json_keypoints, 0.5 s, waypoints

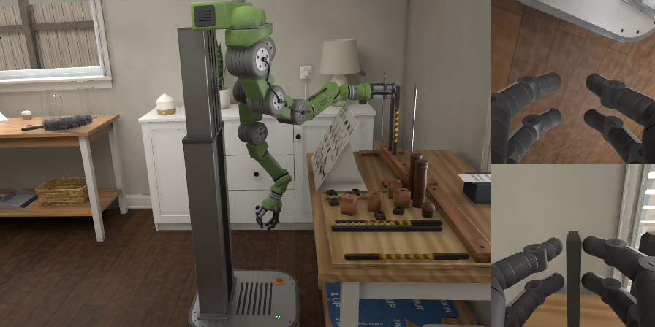R 633 279 1082, 100 6 0, 6 -100 3, 16, tips 18 -16 146, 18 16 146, -18 15 146, -18 -16 146. L 75 288 459, -36 -2 -93, -88 -33 34, 20, tips 18 18 146, 18 -18 146, -18 -18 146, -18 18 146. Base. Camera 211 -1610 1402, -10 94 -31, 99 9 -5
{"right": {"points": [513.6, 272.0, 1083.0, 632.2, 297.4, 1082.0, 634.4, 261.5, 1083.0], "thumb": [17.9, -16.0, 145.7], "index": [18.4, 16.0, 146.1], "middle": [-18.4, 15.2, 146.1], "ring": [-18.4, -16.4, 145.6]}, "left": {"points": [117.9, 290.6, 570.9, 57.4, 281.7, 465.7, 92.9, 295.0, 451.9], "thumb": [18.4, 18.2, 146.3], "index": [18.4, -18.1, 146.4], "middle": [-18.4, -18.4, 146.5], "ring": [-18.4, 18.4, 146.5]}, "base": [0.0, 0.0, 0.000]}

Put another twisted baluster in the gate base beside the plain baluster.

{"right": {"points": [508.1, 271.5, 1085.9, 626.4, 302.4, 1085.5, 629.3, 255.5, 1086.2], "thumb": [17.9, -21.4, 146.3], "index": [18.4, 21.9, 146.7], "middle": [-18.4, 22.0, 146.6], "ring": [-18.4, -22.4, 146.2]}, "left": {"points": [117.9, 290.0, 571.1, 57.3, 281.6, 465.9, 92.9, 294.8, 452.1], "thumb": [18.4, 18.4, 146.4], "index": [18.4, -18.4, 146.4], "middle": [-18.4, -18.7, 146.6], "ring": [-18.4, 18.6, 146.6]}, "base": [-0.1, -0.4, 0.000]}
